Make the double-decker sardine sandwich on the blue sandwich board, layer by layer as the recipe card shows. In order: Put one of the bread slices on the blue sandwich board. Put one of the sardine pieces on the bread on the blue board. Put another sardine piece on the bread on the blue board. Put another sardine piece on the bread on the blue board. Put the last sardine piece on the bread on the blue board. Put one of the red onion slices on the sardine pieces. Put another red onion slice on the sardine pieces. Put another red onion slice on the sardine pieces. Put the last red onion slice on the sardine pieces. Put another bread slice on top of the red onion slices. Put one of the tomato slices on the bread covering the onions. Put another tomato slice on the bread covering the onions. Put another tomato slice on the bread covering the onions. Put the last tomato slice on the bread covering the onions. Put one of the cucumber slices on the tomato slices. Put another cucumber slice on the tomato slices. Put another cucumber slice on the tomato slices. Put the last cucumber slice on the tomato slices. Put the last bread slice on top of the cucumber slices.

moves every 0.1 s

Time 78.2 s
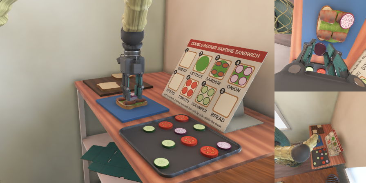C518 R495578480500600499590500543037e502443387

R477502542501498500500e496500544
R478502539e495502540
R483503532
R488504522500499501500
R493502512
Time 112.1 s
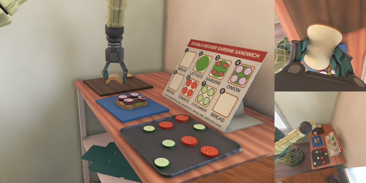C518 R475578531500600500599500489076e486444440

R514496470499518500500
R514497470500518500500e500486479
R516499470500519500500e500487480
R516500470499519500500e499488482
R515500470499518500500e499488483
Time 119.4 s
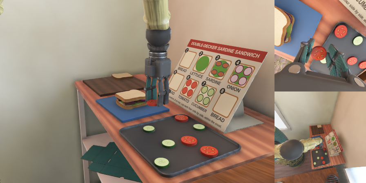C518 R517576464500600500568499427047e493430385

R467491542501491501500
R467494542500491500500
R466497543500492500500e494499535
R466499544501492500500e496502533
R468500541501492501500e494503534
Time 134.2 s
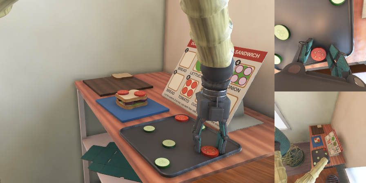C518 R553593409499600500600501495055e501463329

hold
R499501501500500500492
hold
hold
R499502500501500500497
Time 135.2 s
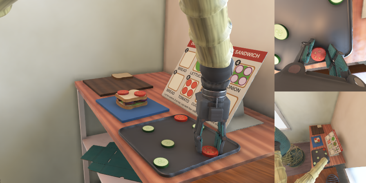C518 R553593409500600500600500495045e500462329

R499485500500501500500
R496479506
R491474516500501500500e496488505
R485475528500502500500e498485513
R479480537e501482524
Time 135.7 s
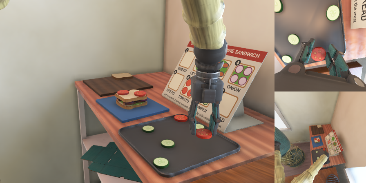C518 R549582416500600500600500493045e498456331

R476484544500502500500e504482533
R474488547e505483536
R474490547500502501500e505484538
R475493546500502501500e504486540
R474494547500502500500e503488541
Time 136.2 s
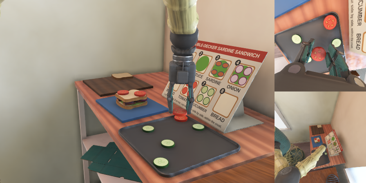C518 R535576443500600499599500489045e500446351

R474495547501502500500
R474496547501502500500
R475497547e501491543
R475497547500502500500e500494542
R475498547501502501500
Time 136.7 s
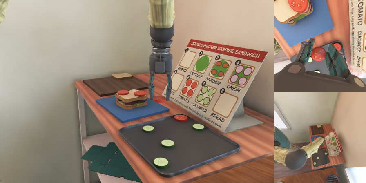C518 R520574469500600499599499485045e500440376

R475499547501502501500
R474499547501502500500e495496545
R474500547501502500500e495498544
R475500547501502500500e494500544
R476502545500502500500e493502543
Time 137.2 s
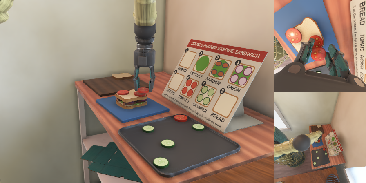C518 R506574495500600500598500481045e497438401

R477502543500502500500
R480502536501502500500
R485502527501502500500
R490502517
R495501509
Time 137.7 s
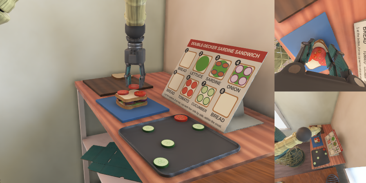C518 R498576510500600499598500479045e493439419

R498500504501501500500
hold
hold
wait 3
R500500500
R501500499
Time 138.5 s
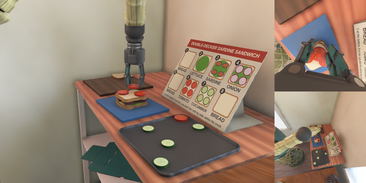C518 R498576511500600500597500478045e493439420

hold
hold
hold
R498505502e503505503
R498510504
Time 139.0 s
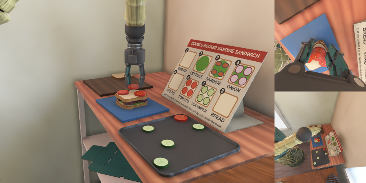C518 R498576511500600500597500478045e493440420

R499511503
R499508501
R500504499
R501501497
hold
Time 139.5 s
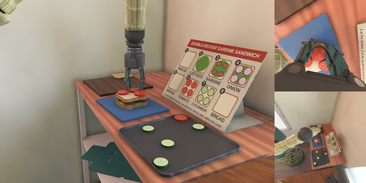C518 R498580511500600500597500478045e494442422

R500500499500500500509
hold
hold
hold
R500499500
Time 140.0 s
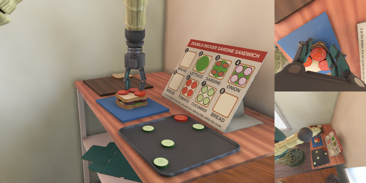C518 R498580511500600500597500478054e494442421

R500494500
R501487499
R506484491
R513485481
R523490470e509498465
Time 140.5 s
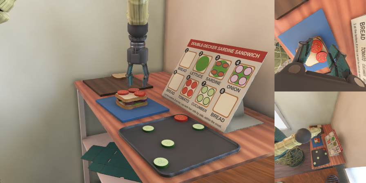C518 R502574505500600500597500478054e494438415

R531495461e513502458
R534500456e513504457
R535502456e511505459
R534505457e510508461
R533507458e509509463
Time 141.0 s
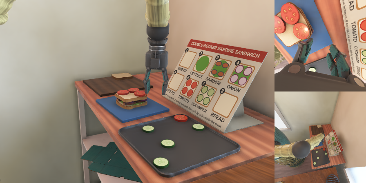C518 R521575481500600501597500478054e501441392

R533511458e509511465
R533514458e509513467
R530517461e508514472
R526518466e507514478
R520518475e506512485
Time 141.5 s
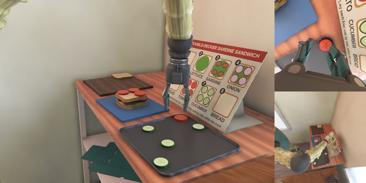C518 R538583460499600501598501478054e505448374

R513515484e505510492
R507510491
R503504496
hold
R499500501
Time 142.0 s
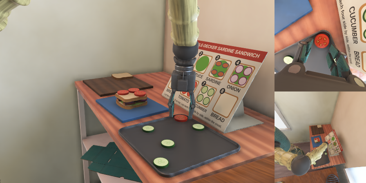C518 R541587456500600500597500478054e507452371

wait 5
R499499501
hold
hold
hold
R499507500500502500500
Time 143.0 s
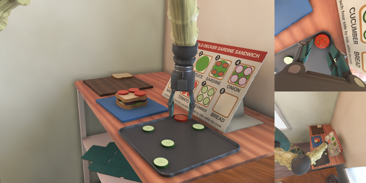C518 R540587457500600500597500478054e507451372

R499513500500503500500
R499514501500502500500
R500511500
R500506500500501500497
R500507499499501500490
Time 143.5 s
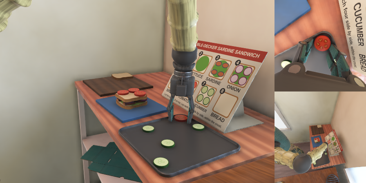C518 R540592457500600501597501475054e508453374

hold
R500507499498500499500
R500505499
R500501499
R500493499e498495500
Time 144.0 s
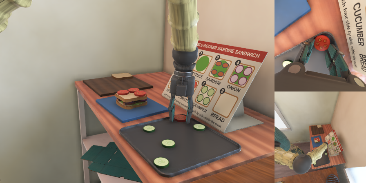C518 R540592457499600502597501474046e508453373

R499484500
R491474504499499499503
R482469509
R470471517e488479504
R460478522500499500500
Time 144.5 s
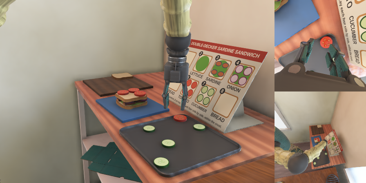C518 R533579461500600500597500475048e503445373

R455485524
R453489526e488482524
R451494527e489486527
R452497526500499501500e489487530
R455500524e490489531
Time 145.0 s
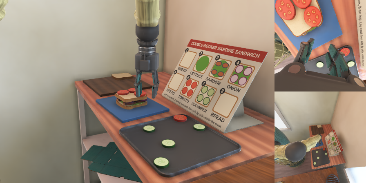C518 R507574475501600500597499476048e496434387

R459502523500499501500e491491530
R467504518e493495525
R476504513e495497519
R486503507e498499510
R494501503
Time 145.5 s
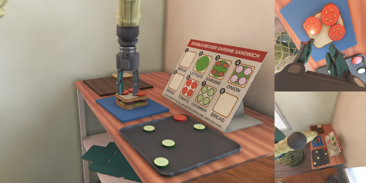C518 R491576483500600500597500477048e492431400

hold
hold
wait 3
R500500500
hold
hold
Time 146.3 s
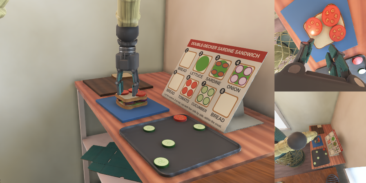C518 R491576483500600500597500477048e492431400

R503496499500499500465
R508492496
R517492492
R526495488
R536498483e511510474
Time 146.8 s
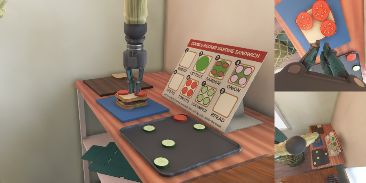C518 R500573479500600500598500478013e494432393

R544501480e513514471
R547505478e513517473
R547508479e513518476
R546512479e513519481
R544516480e513519485
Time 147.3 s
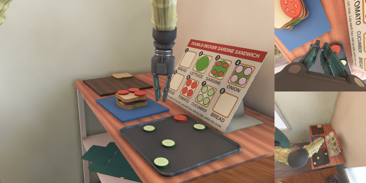C518 R526577467499600500598501478013e501442378

R540521482e513521490
R534524484e512520494
R525522489e509516498
R516517494e507512501
R507510497e504507501
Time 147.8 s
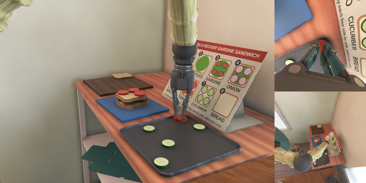C518 R541588461499600500598501478013e508452375

R502505499e501502501
R500504500e501502502
R500505500
R500505500
R500504500
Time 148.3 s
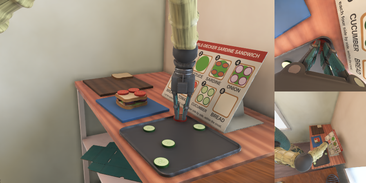C518 R541591460499600500598501478013e509454376

hold
hold
R499500501
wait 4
R499500499
R499500498
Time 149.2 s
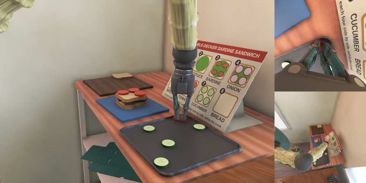C518 R541591460500600500598500478013e509454376

R500500496
R500500493
R500500492
R500501492
R499500492
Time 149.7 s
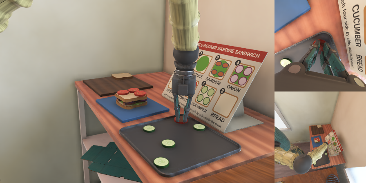C518 R541591457500600500598500478013e508454373

R499500493
R499501494
R500500495
hold
hold
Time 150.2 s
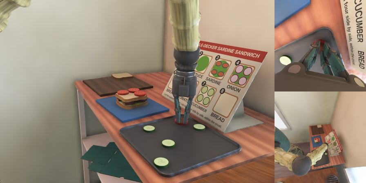C518 R541591454500600500598500478013e508453371

hold
R499498500
R499496500500501499540
R497495496500503499540
R495496493500505500540
R496496494500506500523
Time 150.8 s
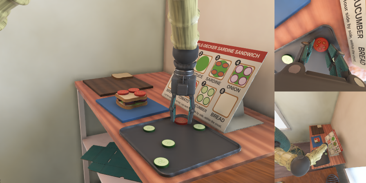C518 R540590452500600500597500474055e507451370

R498496496500505500500
R499498498500503500500
R499499500
hold
hold
hold
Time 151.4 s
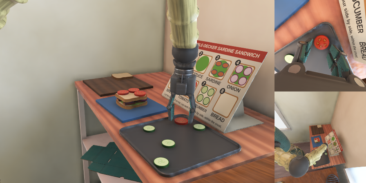C518 R540589451500600500595500469057e506450369

R499505500
R499511500
R499511500e504507503
R500508501e503506502
R500504500e502503502
